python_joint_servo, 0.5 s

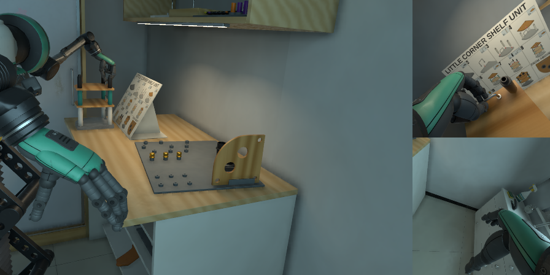R joints -4 54 42 103 64 -87 -12, 401 -548 1035, 0 0 -100, 100 0 0, 96, tips 15 -12 123, 21 106 124, 4 106 125, -13 107 122, -28 104 102. L joints -11 64 74 58 58 -89 -40, 218 805 1041, -2 -2 -100, -93 -35 3, 3, tips 15 -35 124, 24 -53 125, 6 -53 125, -10 -40 65, -21 -39 58. Torso joints 301. Base. Camera 520 -1010 1303, 12 95 -29, 99 -10 8
right.servo_j([-0.077, 0.938, 0.740, 1.793, 1.119, -1.523, -0.213])
right.gripper.move(0.096)
right.move_thumb(0.015, -0.012, 0.123)
right.move_index(0.021, 0.106, 0.124)
right.move_middle(0.004, 0.106, 0.125)
right.move_ring(-0.013, 0.107, 0.122)
right.move_little(-0.028, 0.104, 0.102)
left.servo_j([-0.200, 1.125, 1.286, 1.004, 1.018, -1.550, -0.703])
left.gripper.move(0.003)
left.move_thumb(0.015, -0.035, 0.124)
left.move_index(0.024, -0.053, 0.125)
left.move_middle(0.006, -0.053, 0.125)
left.move_ring(-0.010, -0.040, 0.065)
left.move_little(-0.021, -0.039, 0.058)
torso.move(0.301)
base.move(0.000, 0.000, 0.000)

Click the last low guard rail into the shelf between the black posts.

right.servo_j([-0.077, 0.937, 0.740, 1.792, 1.119, -1.522, -0.215])
left.servo_j([-0.201, 1.130, 1.291, 1.006, 1.017, -1.556, -0.700])
left.gripper.move(0.000)
left.move_thumb(0.016, -0.046, 0.120)
left.move_index(0.023, -0.049, 0.123)
left.move_middle(0.006, -0.047, 0.122)
left.move_ring(-0.010, -0.040, 0.059)
left.move_little(-0.021, -0.040, 0.054)
